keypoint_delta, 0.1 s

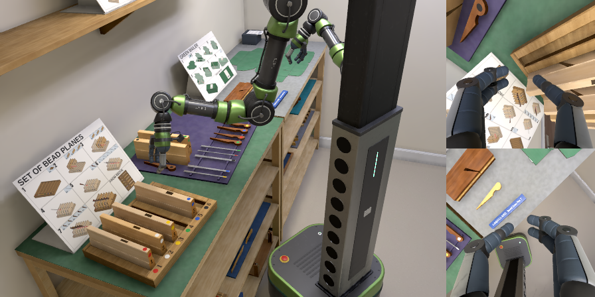R 301 753 1884, -16 94 30, 89 0 46, 22, tips 0 -20 146, 12 19 147, -12 19 147. L -306 827 1161, -32 94 6, 37 19 -91, 40, tips 0 29 145, 12 -28 146, -12 -28 146. Base. Camera 972, -4 55 83, 100 8 0

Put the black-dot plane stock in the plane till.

R500500500504500502496500498t500500500i500500500m500500500 L502514542481495520457476487t500500500i500500500m500500500 B500500500
